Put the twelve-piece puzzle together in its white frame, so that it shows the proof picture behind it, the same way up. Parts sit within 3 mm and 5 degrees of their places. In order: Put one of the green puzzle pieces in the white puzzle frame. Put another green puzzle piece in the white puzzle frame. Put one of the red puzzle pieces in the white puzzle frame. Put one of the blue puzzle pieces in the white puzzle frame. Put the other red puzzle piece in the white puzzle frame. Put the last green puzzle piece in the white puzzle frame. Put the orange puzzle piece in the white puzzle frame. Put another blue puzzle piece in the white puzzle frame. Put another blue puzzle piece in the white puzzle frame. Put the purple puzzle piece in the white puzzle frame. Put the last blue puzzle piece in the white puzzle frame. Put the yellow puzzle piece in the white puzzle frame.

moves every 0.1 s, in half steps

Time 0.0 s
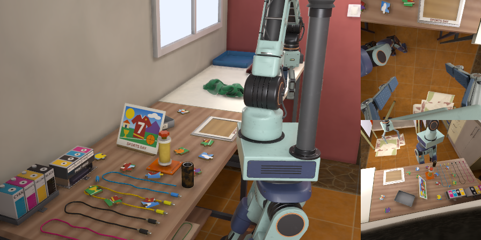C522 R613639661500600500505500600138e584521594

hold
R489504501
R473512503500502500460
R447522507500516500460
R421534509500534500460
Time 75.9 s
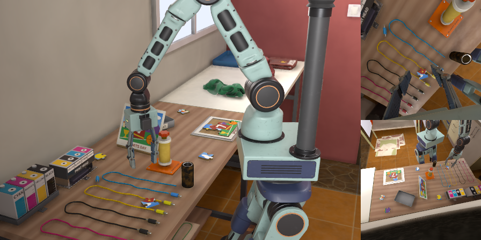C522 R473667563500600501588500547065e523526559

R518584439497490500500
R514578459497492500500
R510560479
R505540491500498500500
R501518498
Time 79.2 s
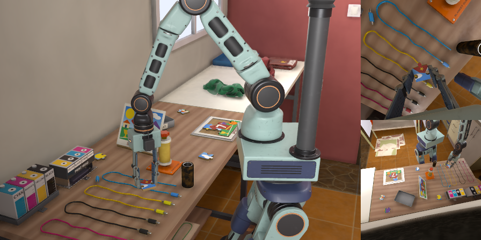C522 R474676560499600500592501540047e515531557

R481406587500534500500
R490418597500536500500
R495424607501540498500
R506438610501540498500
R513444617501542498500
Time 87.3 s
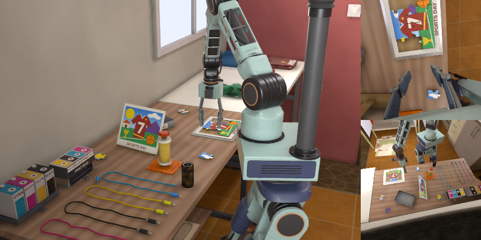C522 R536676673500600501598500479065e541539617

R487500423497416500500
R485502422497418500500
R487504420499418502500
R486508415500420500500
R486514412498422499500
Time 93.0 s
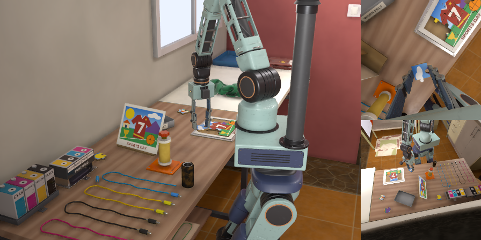C522 R525672661500600500593500537047e543527620

B503465476
B503463474
B503462473
B504461473
B504461473
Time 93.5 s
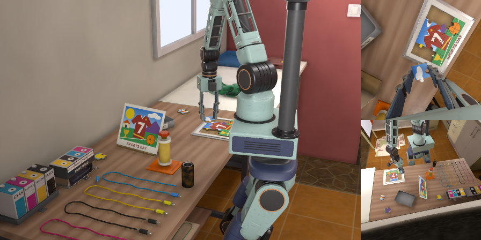C522 R536672688500600500596500526047e549527643

B504463474
B503464475
B503465476
B503466477
B503469479
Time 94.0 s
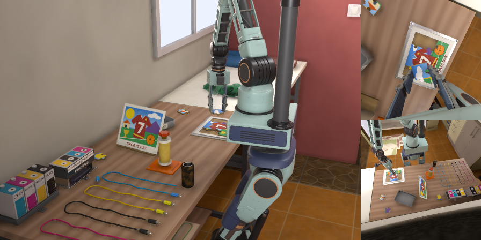C522 R548672711500600500598500518047e556527665

B503472481
B503476483
B502479485
B502483488
B502486490
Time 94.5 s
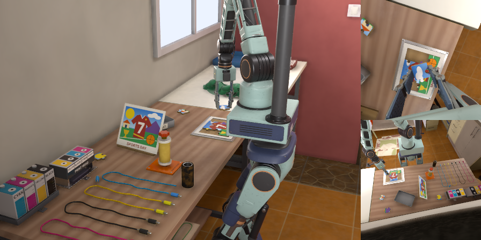C522 R555672723500600500599500512047e562527678

B501491494
B500496497
hold
hold
hold
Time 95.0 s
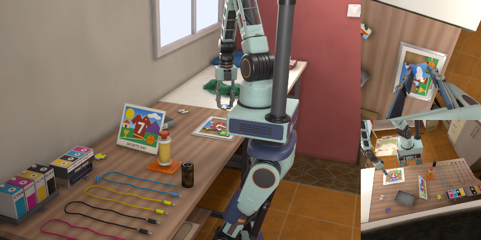C522 R557672726500600500599500511047e563527681

hold
R485504512500502500500
R470510523500510500500
R460528532500536500500
R460544532500560500500
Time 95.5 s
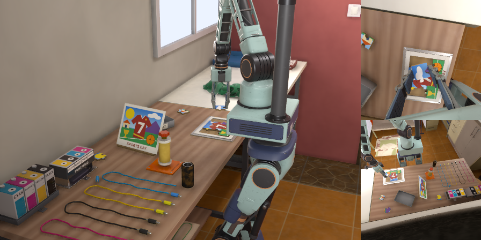C522 R551676731500600499600500493047e559530685

R471554521500564500500
R485558512502558501500
R496548505502536501500
R497534501500514500500
R498518499500504500500
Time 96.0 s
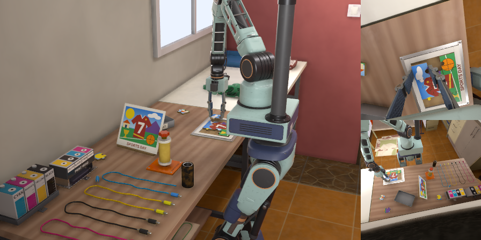C522 R548689733500600499591499458047e550540694

R500506500
hold
hold
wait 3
R499504504
R496506505
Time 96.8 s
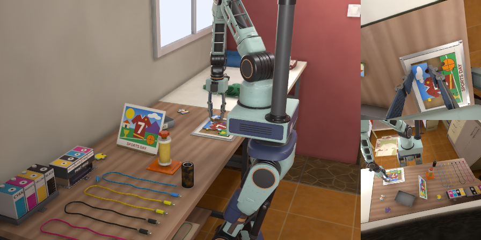C522 R548689733500600500591500458047e550541694

R497506503
R499502502
hold
hold
hold
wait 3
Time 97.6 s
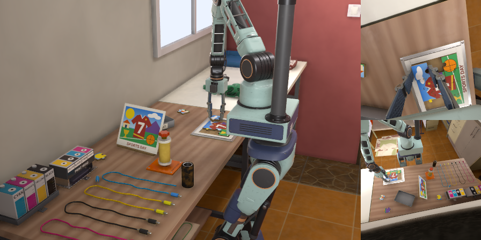C522 R547690734500600500591500458047e550542695

R500502500501500503500
R500506500
R500508500
R500508500
R500506500500498500500
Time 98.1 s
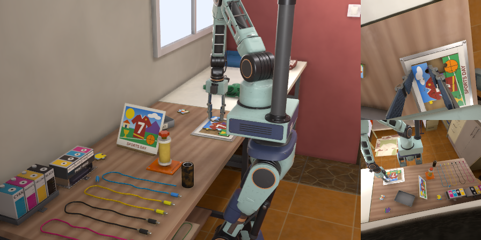C522 R547691734499600500591501458047e551542696

R500506500
R500508500
R500506500
hold
R499500502
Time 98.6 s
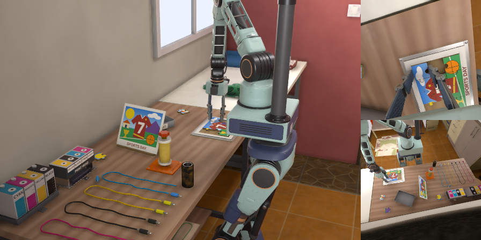C522 R547693734499600500591501459047e551543697

hold
hold
hold
R500500500500500500518
hold
hold
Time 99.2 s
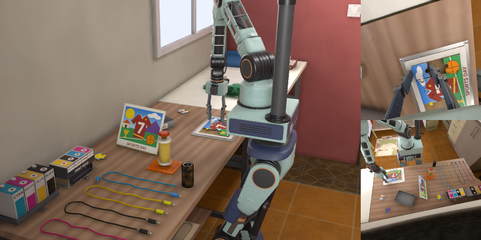C522 R547693734499600500591501459059e551543697

hold
hold
hold
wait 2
R497482501
R490464505
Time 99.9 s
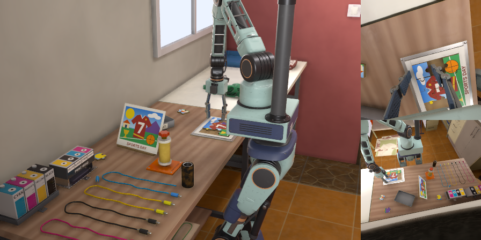C522 R547690735499600500591501459065e551542696

R461448518
R431442532
R407452543499498497500
R393466548
R388480550
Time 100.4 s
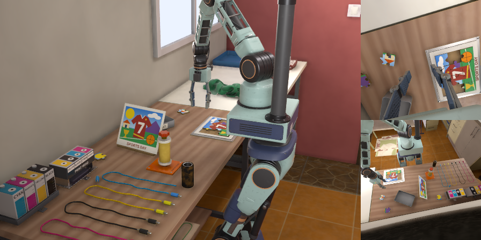C522 R525678744500600499591500459065e541541689

R389488551
R387490552502498501500
R388494550
R388498550
R386502554501498503500
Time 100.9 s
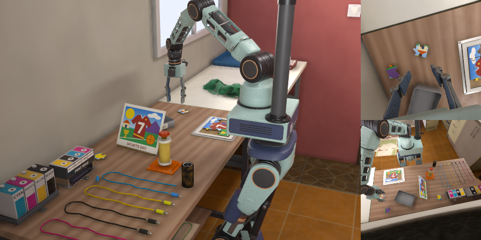C522 R494676758501600499592499460065e526556692

R391506553
R394514550
R410528541
R428540533501498503500
R460538521
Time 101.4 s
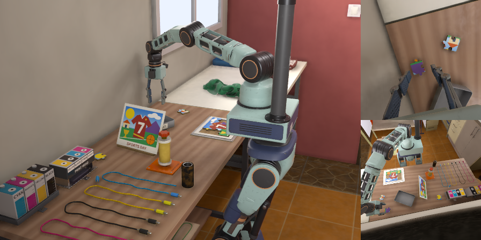C522 R470683769501600499592499461065e518584700

R483532511
R496516505
hold
hold
R494516500502498501500
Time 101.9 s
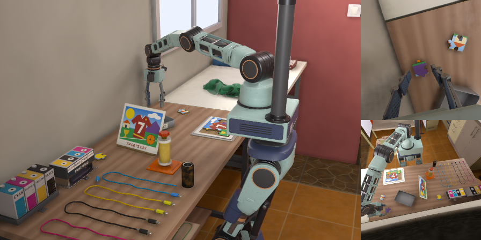C522 R469686770500600500592500462065e518589701

R490532498500496500500
R492536497
R497528501500498500495
R500518500502500501500
R500510500
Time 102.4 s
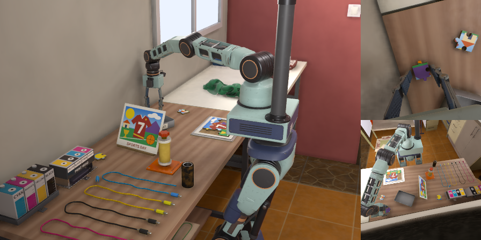C522 R468694769500600500593500463060e517596702

R500504500
hold
R500502500500500500483
R500500500
hold
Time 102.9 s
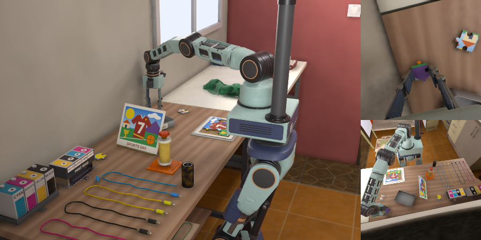C522 R468694769500600500593500463047e517596702

hold
hold
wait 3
R503482497
R511462493500504500500
R535448485500518500500
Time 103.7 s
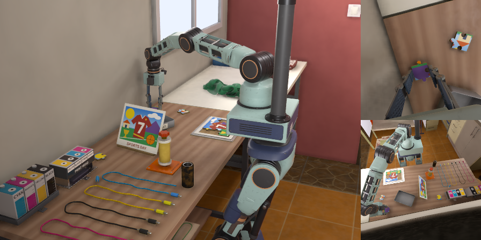C522 R470689768500600500592501461047e517590701

R562448472498530499500
R585456461498540499500
R603470453499548497500
R612486450499556497500
R610494451498560499500
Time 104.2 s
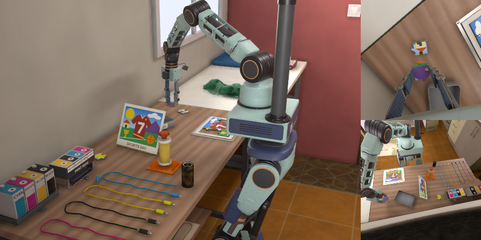C522 R495680757499600501567501425047e522561692

R608498450498560499500
R610500451499562497500
R610500451499564497500
R610502451496564499500
R610502451498562499500
